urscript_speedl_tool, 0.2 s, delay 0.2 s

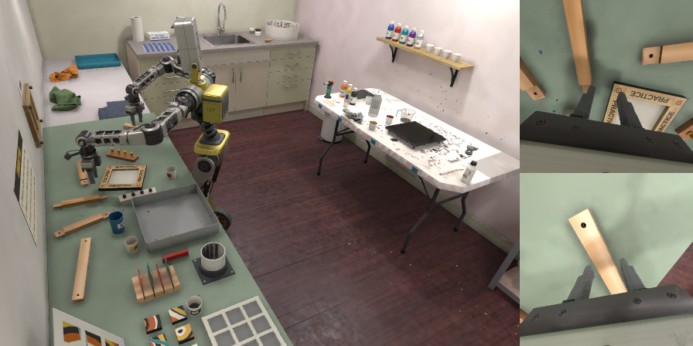R -709 1045 2045, 1 100 -1, 49 0 87, 48. L -715 1006 1370, -1 100 0, -13 0 99, 40. Base. Camera 1097, 3 56 83, 100 -6 0

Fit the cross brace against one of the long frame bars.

speedl(in_tool([0.000, 0.000, 0.000, 0.00, 0.00, 0.00]), a=5) # right
rq_move(143) # right
speedl(in_tool([0.017, -0.121, 0.110, 0.00, 0.00, -0.58]), a=5) # left
rq_move(149) # left
set_base([0.000, 0.000, 0.00])
